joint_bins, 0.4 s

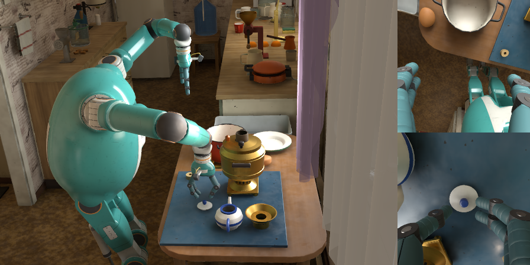R joints 92 72 -105 123 -99 58 94, 360 -242 74, -1 1 -100, -92 40 2, 34, tips 0 -26 145, 12 25 146, -12 25 146. L joints 107 79 -68 124 -65 95 -19, 348 205 351, 1 0 -100, 0 -100 0, 126, tips 0 75 145, 12 -74 147, -12 -74 147. Torso joints 473. Camera 232 -1825 1085, 7 90 -43, 99 -10 -6

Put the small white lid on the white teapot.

117 119 126 118 118 121 130 50 128 132 128 128 125 128 128 125 128 128 128 128 128 128 128 128 255 128 128 128 128 128 128 128 128 128 128
